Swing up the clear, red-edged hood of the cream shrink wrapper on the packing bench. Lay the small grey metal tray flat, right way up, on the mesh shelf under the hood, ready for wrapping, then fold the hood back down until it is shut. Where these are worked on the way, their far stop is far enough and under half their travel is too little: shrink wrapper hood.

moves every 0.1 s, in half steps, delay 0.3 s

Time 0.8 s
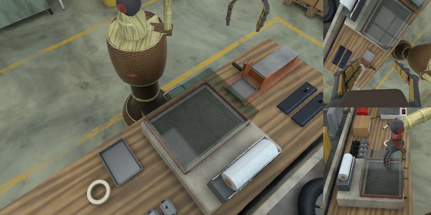C559 R574639424504600496407505535093e484549482

R409558496495520496460
R409558496495520496465
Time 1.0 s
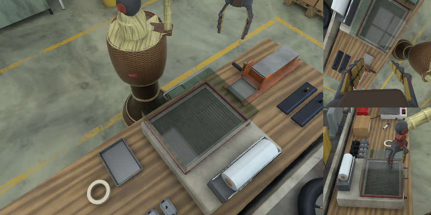C559 R565646423506600494410508543074e477548485

R409560496496522495500
R409562496496522495500
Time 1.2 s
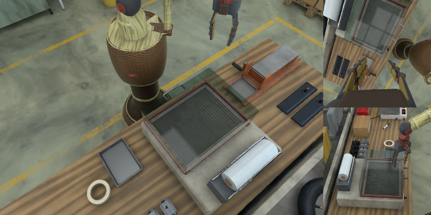C559 R555653422507599492414510549056e471547487

R411564495496522495500
R414566495496520495500
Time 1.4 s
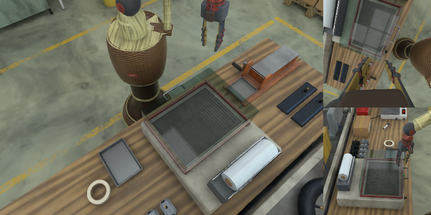C559 R543661421509599490420513558034e467547490

R416570495496520495500
R419572496495520496500
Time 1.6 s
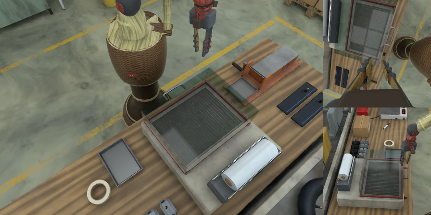C559 R534669420510599488425515564030e463547492

R425578494495518496500
R432582493498516497500
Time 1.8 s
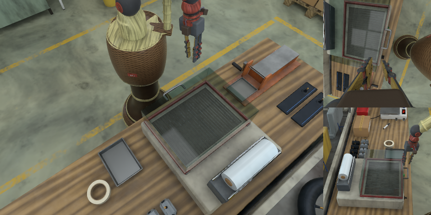C559 R525677419511598486430518569030e461547493

R440588493498514497500
R447594492498514497500
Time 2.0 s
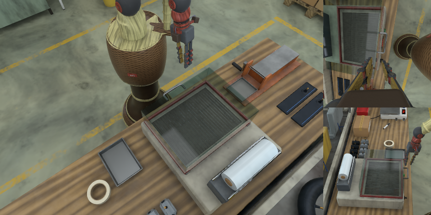C559 R519683419512598484434520572030e461548492

R459594496498510497500
R474586495496506498500
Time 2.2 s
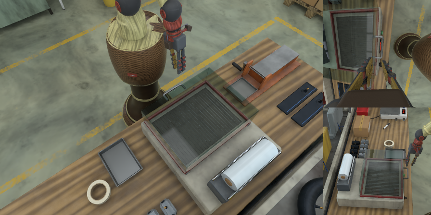C559 R513693417513598484438521576030e463550488

R486570495497504500500
R495550496
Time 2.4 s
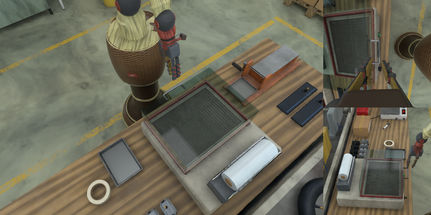C559 R508704416513598483442522579030e466552482

R499528498
hold
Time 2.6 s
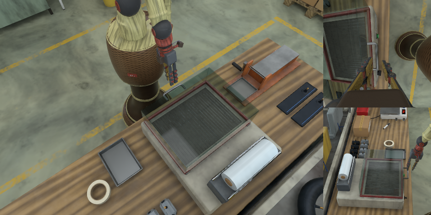C559 R506712416513598482443522579030e469556476

hold
hold
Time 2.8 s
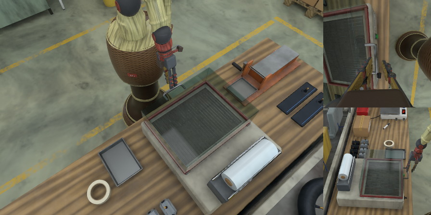C559 R507716415513598482444522579030e471557472

hold
hold
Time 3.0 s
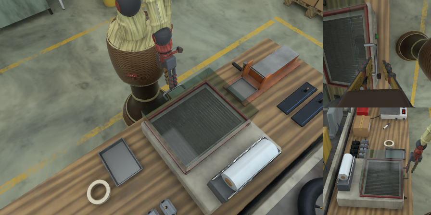C559 R506716415513597482443523579030e471557472

R497496502
hold
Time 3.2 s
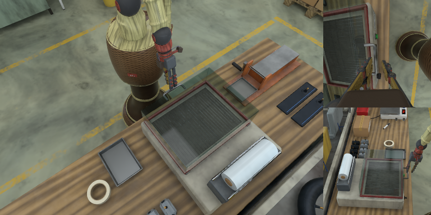C559 R506716415513597482443523579030e471557472

R498496504
hold
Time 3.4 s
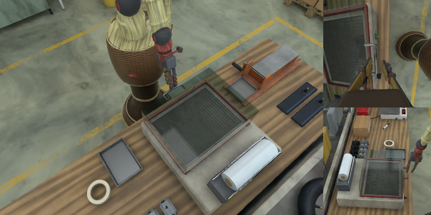C559 R506716415513597482443523579030e471557472

hold
R497510500
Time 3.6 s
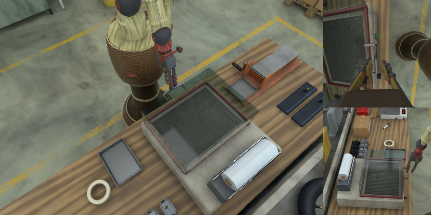C559 R506716415513597482443523579030e471557472

R499522498
R502530496
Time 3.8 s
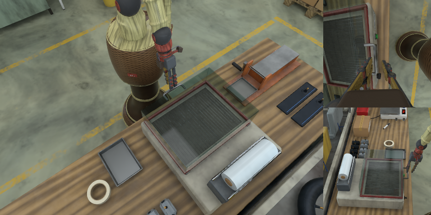C559 R506716415513597482443523579030e471557472

R504530495
R502528496
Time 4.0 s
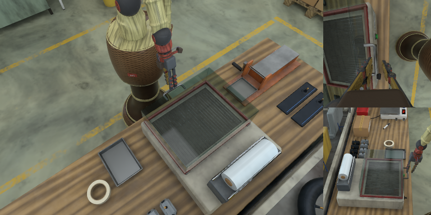C559 R506719415513597482443522579030e472559470

R500522497
R498512501
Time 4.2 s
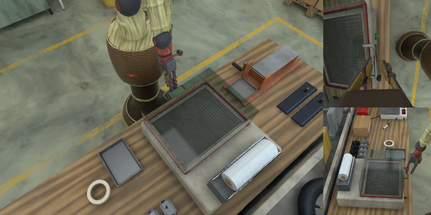C559 R507722414513598482443522579030e474561467

hold
hold
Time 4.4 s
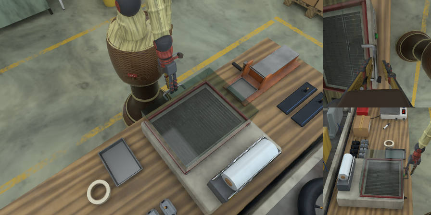C559 R507725413513597482443522579030e476563464

R498496501500500500470
hold
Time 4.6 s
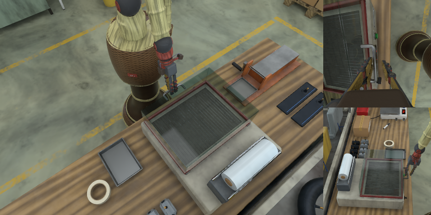C559 R507726413513597482443522579030e476563464

hold
hold
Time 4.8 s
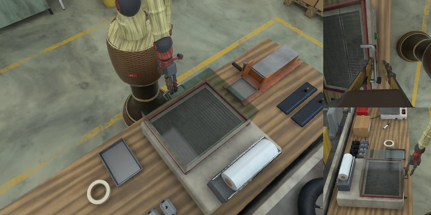C559 R507725414513597482443522579030e476563464

hold
hold
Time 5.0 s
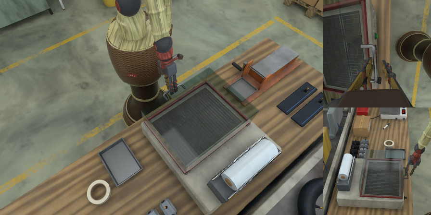C559 R507726413513597482443522579023e476563464

hold
hold
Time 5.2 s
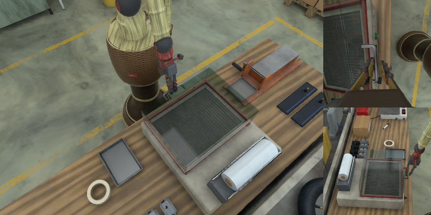C559 R508725412513597481444523579015e476563464

hold
hold
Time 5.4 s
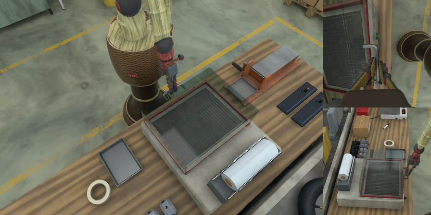C559 R508725412513597481444523579011e476563464

hold
hold
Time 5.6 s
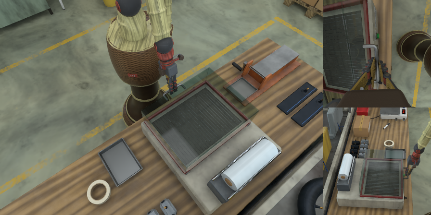C559 R508725412513597481444523579011e476563464

R491488512
R493476510
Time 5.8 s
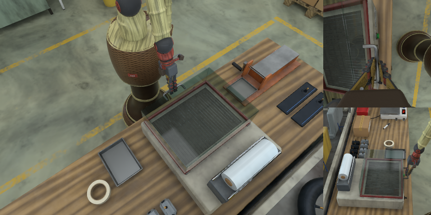C559 R508725412513597481444523579011e476563464

R496454505
R500434500503500500500
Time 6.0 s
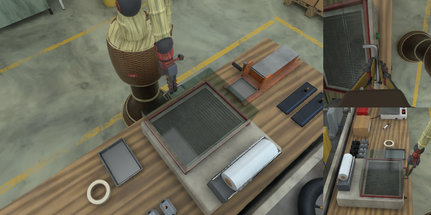C559 R508725412513597481444523579011e476563464

R505412494
R509398486500500500500
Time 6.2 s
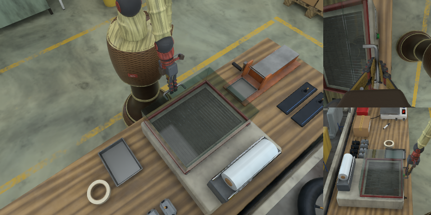C559 R509722412512598482443522580011e475561466

R514392479500500500500
R518394474501500502500
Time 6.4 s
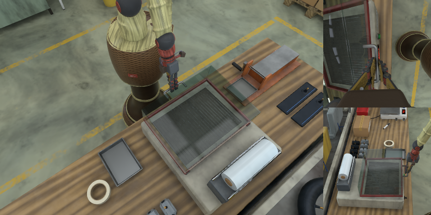C559 R510712409512598484443520580011e472557470

R523396468
R527398462500500500500
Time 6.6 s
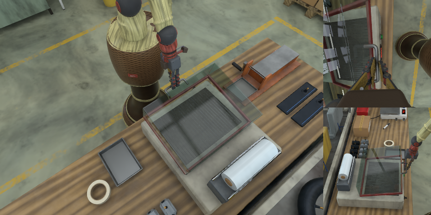C559 R512701406511598485443519580011e469554475

R529400456500500500500
R533404450
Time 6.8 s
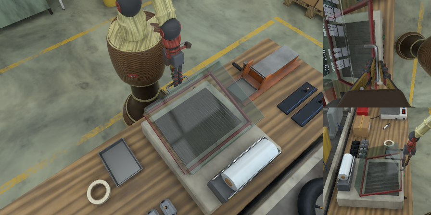C559 R514694403510598486443517580011e468552478

R538408444497500500500
R541412439497500500500
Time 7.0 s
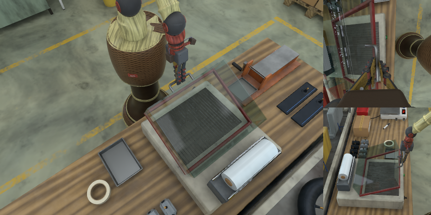C559 R519683398509599488443515581011e468551478

R543418435499500498500
R547424432
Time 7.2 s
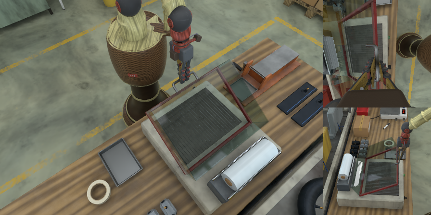C559 R522676393508599488443514581011e469550477

R550430427496500498500
R551436424497500500500
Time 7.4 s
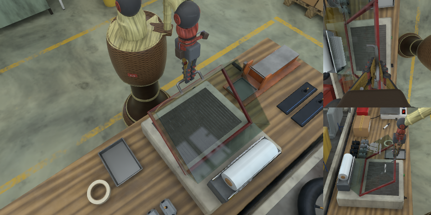C559 R527666385508599490443512581011e471551473

R545450434
R536464445
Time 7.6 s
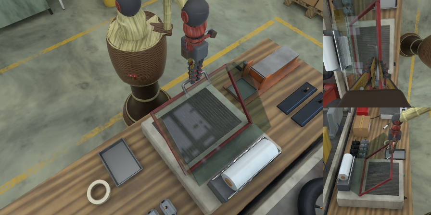C559 R531661380507599491442511581011e475552468

R524478462495500496500
R516486475496500498519
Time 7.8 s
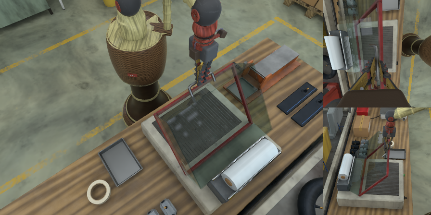C559 R536656373506600492442510581011e478554462

R509492486
hold
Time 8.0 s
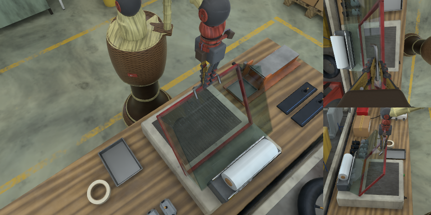C559 R540653368506599492442510581011e480555459

hold
hold
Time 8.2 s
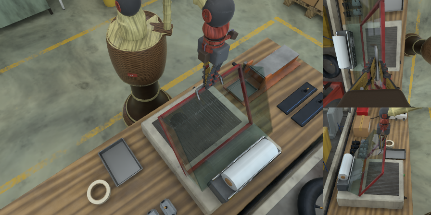C559 R540652367506599492442510581012e481556458

hold
hold
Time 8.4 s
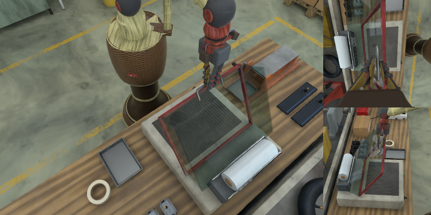C559 R541653366507599491442511581024e481556458

hold
hold
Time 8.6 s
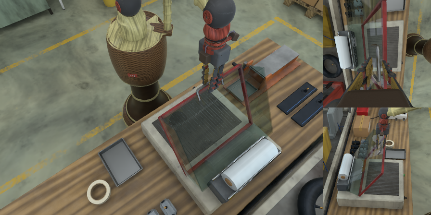C559 R541653366507599491442512581030e481556459

R498498501
hold
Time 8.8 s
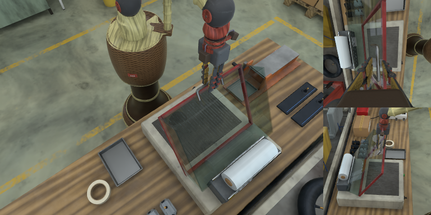C559 R541653367507599490442512581030e481556459

R497494502
R496478505
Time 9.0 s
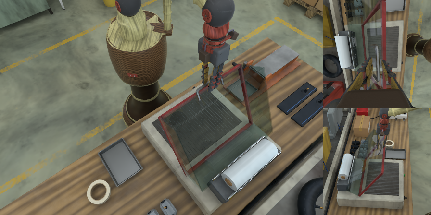C559 R541653367507599490442512581030e481556459

R493458508
R490440510
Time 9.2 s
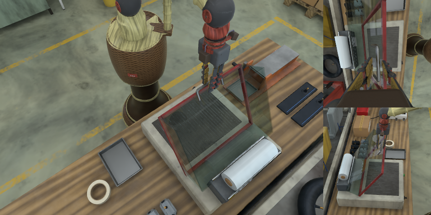C559 R541652367507599490442512581030e481556459

R482434513500496500494
R458448517500488503500
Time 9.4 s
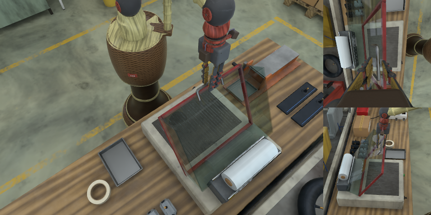C559 R540649367507599490442512581030e480555460

R430472520499482506500
R407498523499474508500
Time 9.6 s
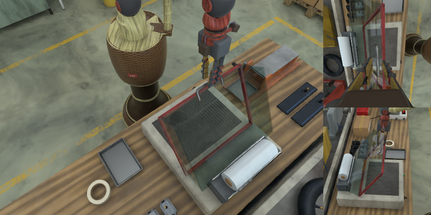C559 R539642368507599490441512580030e478553463

R396514521499466508500
R395528517500464510500
